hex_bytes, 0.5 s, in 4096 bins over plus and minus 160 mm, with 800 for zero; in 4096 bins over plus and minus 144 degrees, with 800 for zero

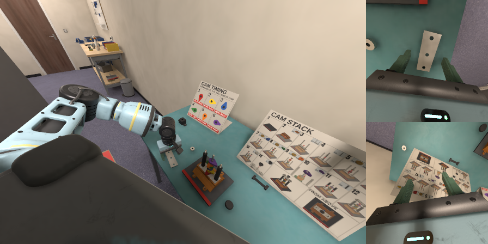R 503 277 135, 0 100 0, -95 0 30, 70. L -66 566 386, 1 100 0, -91 1 -42, 75. Base. Camera 597, 0 65 76, 100 0 0

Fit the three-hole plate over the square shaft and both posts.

8008008008008008005D98097F6898800800800866800800800
